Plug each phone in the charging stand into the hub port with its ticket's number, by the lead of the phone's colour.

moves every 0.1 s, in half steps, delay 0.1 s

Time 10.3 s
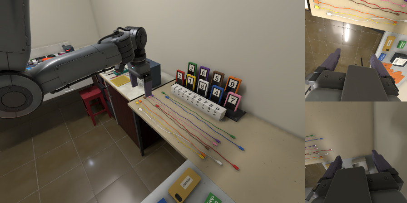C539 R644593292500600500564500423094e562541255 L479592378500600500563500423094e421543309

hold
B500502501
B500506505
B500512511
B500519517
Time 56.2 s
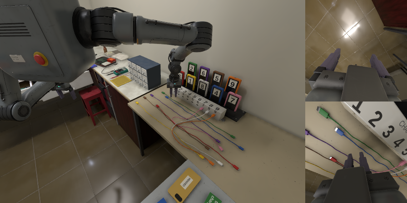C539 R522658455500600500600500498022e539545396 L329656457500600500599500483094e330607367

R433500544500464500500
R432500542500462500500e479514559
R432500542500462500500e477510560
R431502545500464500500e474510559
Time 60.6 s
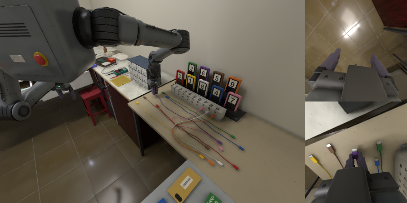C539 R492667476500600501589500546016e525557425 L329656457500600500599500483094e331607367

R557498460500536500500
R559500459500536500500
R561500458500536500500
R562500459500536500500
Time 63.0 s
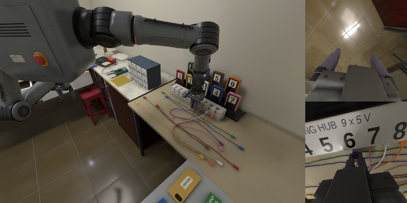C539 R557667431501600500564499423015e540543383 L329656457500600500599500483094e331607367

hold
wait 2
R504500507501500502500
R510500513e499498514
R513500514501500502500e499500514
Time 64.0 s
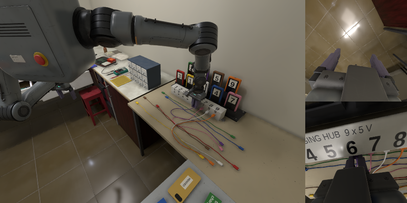C539 R559667434500600501564501423015e540544385 L329656457500600500599500483094e330607367

R525486527508502493500
R531482533509502492500
R533480536511502491500
R531480533
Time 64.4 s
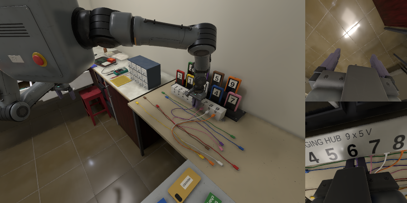C539 R561667435501600502563501422015e540544386 L328656456500600500599500483094e330607367

R527480531
R515490514503500498500
R502498499497498502500
R498500497497498502500
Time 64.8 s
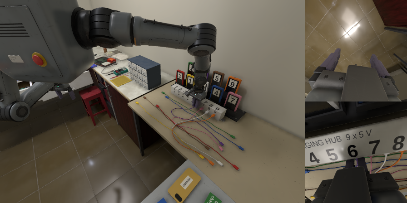C539 R561667435500600502563501422015e540544386 L328656456500600500599500483094e330607367

hold
hold
hold
R499502498500500500510
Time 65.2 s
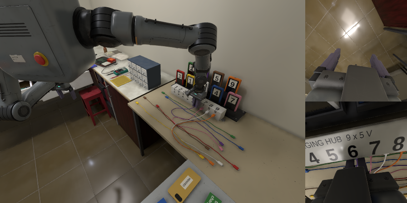C539 R561667435500600500564500423015e540545387 L329656457500600500599500483094e331607367

R499502498500500500507
hold
hold
hold
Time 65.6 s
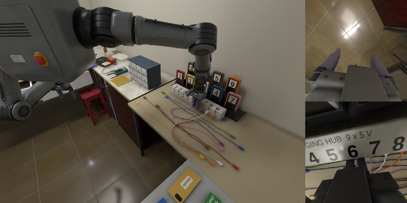C539 R561667435500600501564501423020e540545386 L329656457500600500599500483094e331607367

hold
hold
hold
R497488499
R495474499500498500500
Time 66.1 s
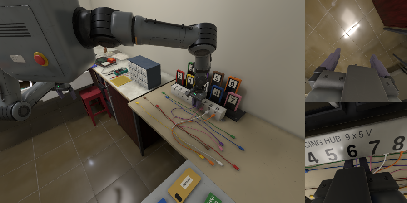C539 R561667435500600500564500423022e540545386 L329656457500600500599500483094e331607367

R486456504500494500500
R472448507500488500500
R450464518500476500500
R432486526500468500500
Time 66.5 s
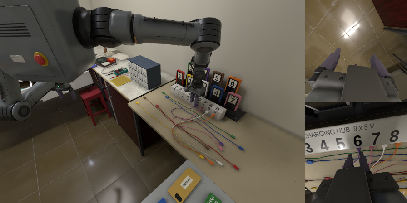C539 R556658436500600501569500428022e540540382 L329656457500600500599500483094e331607367

R425498530498464501500
R425500530498464501500
R428500531500464500500
R428502531500462500500
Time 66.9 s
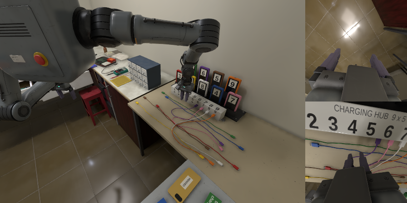C539 R540657443500600500586500449022e540541384 L329656457500600500599500483094e330607367

R425502530500462500500
R425500530500464500500e495508535
R427500529500464500500
R428500531500464500500
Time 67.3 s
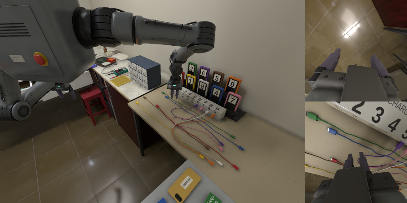C539 R524657449500600500597500475022e539544391 L329656457500600500599500483094e330607367

R427502529500464500500
R425500530500464500500
R425500530500464500500
R428500531500464500500
